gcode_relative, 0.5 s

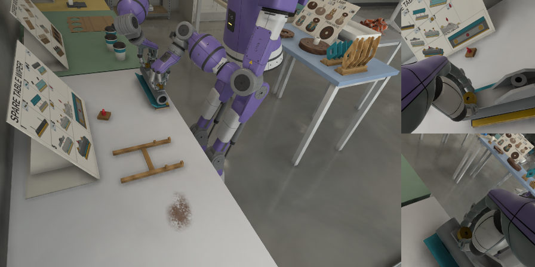R 318 -187 874, 0 0 -100, -91 -41 0, 19, tips 15 29 124, 24 63 126, 6 62 125, -10 40 63. L 316 -9 872, 0 0 -100, -96 -26 0, 19, tips 15 -31 124, 23 -65 125, 6 -66 125, -10 -41 61. Base. Camera 615 851 1428, -39 -64 -66, -90 43 11

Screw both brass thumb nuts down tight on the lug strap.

T1 G91 G1 X-1.1 Y-1.0 Z-0.6 A-0.1 B-0.2 C-57.2 S3.4
T1 M100 (thumb) 0.8 3.2 -1.5
T1 M100 (index) -0.1 -1.3 -0.4
T1 M100 (middle) 0.1 -1.3 -0.5
T1 M100 (ring) 0.0 1.1 -5.8
T2 G91 G1 X0.8 Y0.2 Z0.2 A0.1 B0.0 C-57.5 S4.4
T2 M100 (thumb) 0.1 -4.5 -1.7
T2 M100 (index) 0.1 1.5 0.0
T2 M100 (middle) 0.0 2.2 -0.1
T2 M100 (ring) 0.0 -1.5 -3.9
